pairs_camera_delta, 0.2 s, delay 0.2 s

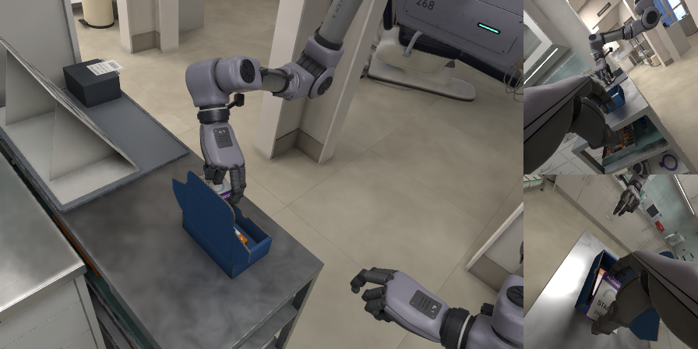R -87 21 833, -26 75 60, 55 63 -54, 85, tips 14 -6 124, 25 95 125, 5 95 125, -12 42 58, -28 39 53. L 194 222 688, -50 36 79, 57 82 -1, 44, tips 15 -17 125, 23 -76 125, 5 -76 125, -11 -40 66, -27 -38 59. Base. Camera 697, 15 -72 -68

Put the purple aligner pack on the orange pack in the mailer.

R: position x=+26 y=+49 z=-34 rotation rx=+1.4 ry=-6.8 rz=-6.6 grip=-15 thumb thumb_x=+1 thumb_y=+8 thumb_z=+1 index index_x=+0 index_y=-4 index_z=+1 middle middle_x=+0 middle_y=-3 middle_z=+1 ring ring_x=+0 ring_y=-1 ring_z=+1 little little_x=+0 little_y=-1 little_z=+1 | L: position x=+0 y=+0 z=+0 rotation rx=+0.1 ry=+0.0 rz=+0.0 grip=-1 thumb thumb_x=+0 thumb_y=+0 thumb_z=+0 index index_x=+0 index_y=+0 index_z=+0 ring ring_x=+0 ring_y=+0 ring_z=+0 little little_x=+0 little_y=+0 little_z=-1 | base forward=+0 left=+0 turn_left=+0.0
